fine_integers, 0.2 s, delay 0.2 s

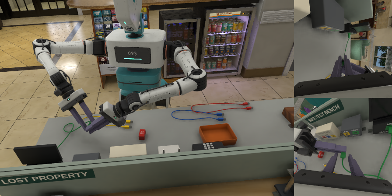R 518 -135 101, 32 58 -75, 25 -81 -53, 44. L 545 -121 99, 24 -81 -54, 27 -48 83, 10. Base. Camera 1158 304 762, -79 -18 -59, -19 98 -5
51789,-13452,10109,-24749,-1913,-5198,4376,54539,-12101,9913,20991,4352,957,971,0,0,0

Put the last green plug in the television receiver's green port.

51782,-13449,10086,-24781,-1942,-5237,376,54535,-12096,9906,20988,4354,949,0,10,3,2
